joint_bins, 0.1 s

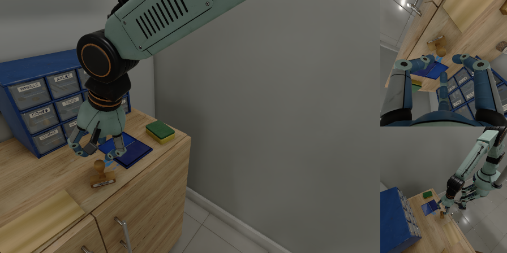R joints -57 44 77 -11 37 7, 358 572 926, 17 26 -95, 54 78 32, 41, tips 0 -29 146, 25 14 147, -24 14 146. Torso joints 267. Camera -38 445 1271, 79 -18 -58, -17 -98 8

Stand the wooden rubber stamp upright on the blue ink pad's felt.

128 129 127 128 128 128 75 128 128 128 128 128 128 128 128 128 128
